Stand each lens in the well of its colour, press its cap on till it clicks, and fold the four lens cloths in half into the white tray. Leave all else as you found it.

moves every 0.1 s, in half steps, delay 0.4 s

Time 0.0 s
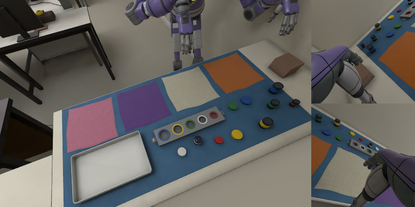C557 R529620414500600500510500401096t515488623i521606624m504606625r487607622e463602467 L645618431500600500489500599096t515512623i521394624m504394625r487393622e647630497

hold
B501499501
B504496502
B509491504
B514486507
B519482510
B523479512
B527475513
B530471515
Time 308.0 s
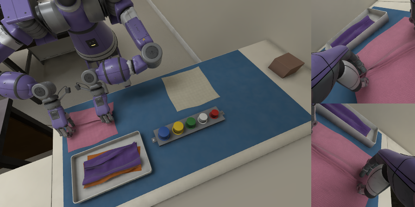C557 R378664324500600499529499404025t516534622i521565624m504582625r488570622e299591359 L421664337500600500472500596013t516459622i521433624m504429625r488434622e486611384

R497508505504502500500t500508497i500495499m500491499r500499500 Lt501493498i500505499m500505499
Rt501515495i500491498m500488499r500499500 L500506504t501486494i500509498m501507498
Rt501514495 Lt501486494i499509498r500501500
Rt501510497i500494498m501489499r500498500 Li499508498m500505499r500502500
Rt501508497i499493498m501490499r500497500 L499506502i499509498m500503500
Rt501508497r500497500 Lt501490496m500503500r500502500
Rt501509497i499491498m500492499r500497500 Li500510498
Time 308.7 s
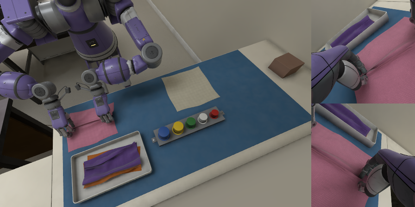C557 R378664324500600499528499404013t516541620i521559623m504580625r488568622e300591358 L421664337500600500472500596003t517453620i521436624m504433624r488434622e486611384

R496506503t501509496i500491497m500493498r500497500 Lt502489495m500503499r500502500
R496508503t501510496i500490497m500493499 L500508504i500511497
Rt501510496i500488497m500496500r500497500 Lt501488494m500503499
Ri499488496
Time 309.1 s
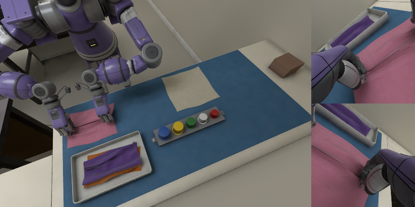C557 R378664324500600499528499404006t516545620i521559623m504572624r488565622e300591358 L421664337500600499472501596000t516452620i520436624m504437623r488436622e486611384

Rt501511495i499488496m500498500r500497500
Rt501512495i499487496m500498500 Lr500501500
hold
Rm500498500r500499500
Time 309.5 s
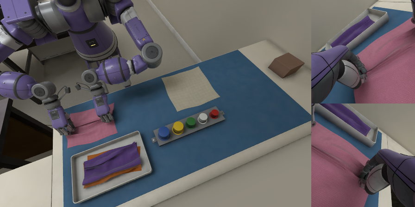C557 R378664325500600500528500404001t516546620i521559624m504565623r488562622e299591359 L421664337500600499472501596000t516451620i521436624m504438623r488438622e486611384

Rt502513494i499486495m500497499r500498500
Rt502514494
R496506503 L498506504
R496502503i500485495r500499500 L498502504
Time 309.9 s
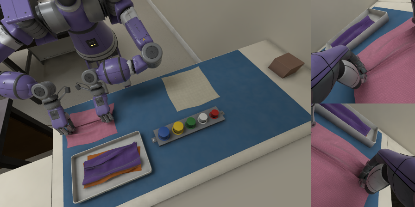C557 R378664325501600500528499404000t516546620i521558625m504563624r488560622e299591359 L421664337500600499472501596000t516451620i521436624m504438623r488438622e486611384

R497496501r500499500 L499496502m500503499
R497488501500498500500t502514494m500498500 L499486502
R500478500i499485494r500499500 L500476500500498500500
R500468500t502514494i498484494m500498500r500499500 L500468500498498499500
R500462500497500501500r500498500 L500464500i499511497
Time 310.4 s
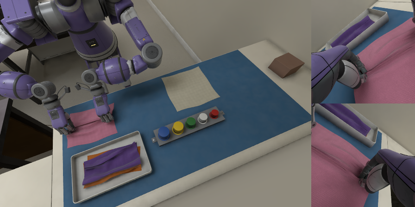C557 R378664325500600500528500404000t516547621i521559625m504561623r488558622e299591359 L421664337500600499472501596000t516451620i521436624m504438623r488439622e486611384

R500458500m500498499 L500460500498498499500
R500454500498498499500t503512494i499483493m500497499 L500456500e501476489
R500450500r500499500 L499452502498498499500m500502500r500501500
R500450500498498499500 L500450500t501488495
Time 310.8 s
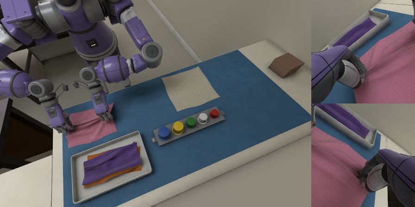C557 R377660325500600500529500404000t515550620i522558626m504560623r488557622e298589360 L420660338500600499471501596000t517450620i521437624m504439623r488439622e486610384

R501452498 L500454500
R505452496498498499500t503513494 L504454497498498499500t501488494i500512496m500503499
R511454492498498499500 L509454496t501487494r500501500
R517458489497498501500r500499500 L515456492498498499500
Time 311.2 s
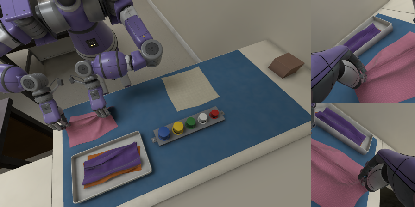C557 R378650325501600498530498405000t515550620i522557626m504558623r488555622e296586361 L420651338501600498470502595000t516450620i520437624m504439623r488439622e486605382

R526464484498498499500i498490496m500497499 L522462487498498499500e516472499
R530472481498498499500t502489506i499502502m500500502r500497500 L526470484498498499500i500513496
R520484488t502490506i499500502m500498502 L517484489m500503499
Rm500497501 L506496496
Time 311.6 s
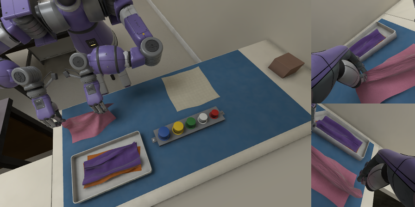C557 R378640324501600497531497405000t513553619i522551624m504559623r488554622e296583361 L421641337501600497469503595000t516450620i521436625m504440624r488440622e486602380

Rm500495500 Lt501487493r500501500
Rm500494499
R500500500m500494500
Rt504501500i500497499m500499499 Li499514496
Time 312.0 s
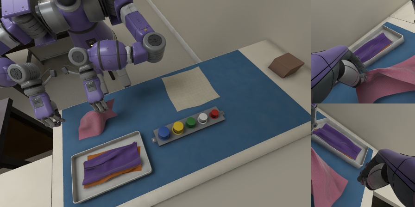C557 R384634321502600496532495405000t512549622i521552626m504559625r488552622e299582357 L426635335502600496468504595000t517449621i521436625m504440623r488440622e489597380

Rt504502499m500499499
Lm501503499
Rt503503499i499497499 Lt501486493
Ri500497499m500498499
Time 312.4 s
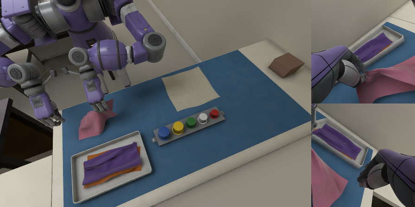C557 R383634321502600496532495405000t512545624i521551626m504555626r488551622e299582357 L426635335502600496468504595000t517449620i521436625m504441623r488441622e489597380

Rt503502499
Lm500503499
Ri500498499
hold
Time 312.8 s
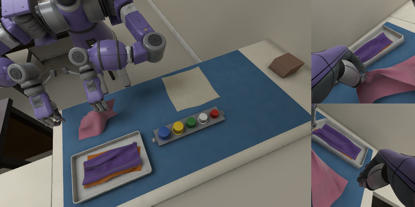C557 R383634321502600496532495405000t512545624i521551626m504555626r488551622e299582357 L426635335502600496468504595000t517450621i521437625m504441623r488441622e489597380

Rt502502499 Lr500501500
hold
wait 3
R503504504t502500500i499500500m501500500r500501500
R504508506500502500500t502490502i501509502m500507501r499509501
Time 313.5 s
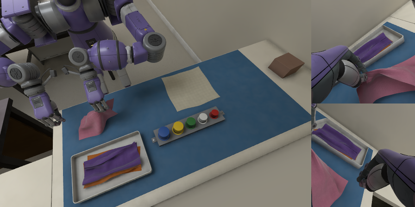C557 R383634321502600496532495405000t512545623i522550625m504555625r488551622e299582357 L426635335502600496468504595000t517450621i521437625m504441624r488442622e489597380

R506514510500504500500t502477501i500522501m500513500r500515501
R509516513498506499500t502473500i502525500m500517499r500519500
R511520517498508499500t500480500i499519499m500516500r500519499
R514526521499508497500t500490500m500511500
R517530524499510497500
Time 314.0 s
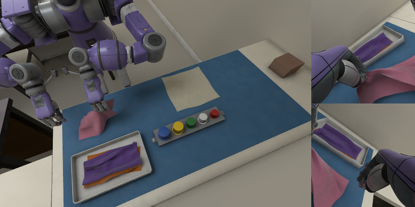C557 R384635322502600496531495405002t513540624i522555626m504558626r487556622e300583357 L426635335502600496468504595000t517450621i521437625m504441624r488442622e489597380

R518534527499510497500t501500500i499500499
R519536530499510497500
R519538530498510499500
R519538528496512498500
